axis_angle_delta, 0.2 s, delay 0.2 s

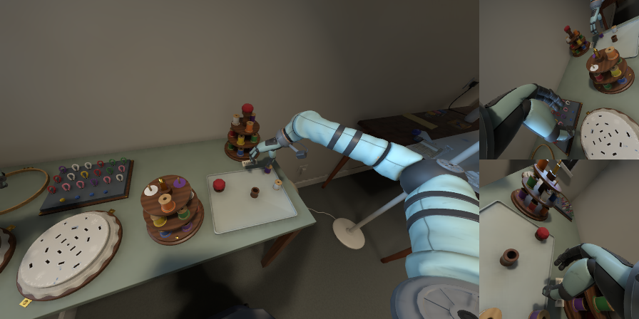R 558 -275 98, 1 0 -100, 47 88 1, 40, tips 12 13 105, 20 65 105, 6 66 105. L 466 294 272, 0 -1 -100, -82 57 0, 39, tips 12 -13 104, 20 -65 105, 5 -65 105. Base. Head -20 31. Camera 211 -30 519, 64 -29 -71, -33 -94 9

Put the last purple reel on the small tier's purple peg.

right position: 2.3 -5.6 -3.2; rotation: -0.21 0.22 -0.95 1.5; gripper: 4.0; thumb: 0.0 -0.1 0.0; index: 0.0 0.0 0.0; middle: 0.0 0.0 0.0
left position: 0.0 0.0 0.0; gripper: 3.9; thumb: 0.0 0.0 0.0; index: 0.0 -0.1 0.0; middle: 0.0 0.0 0.0
base: 0.0 0.0 0.0
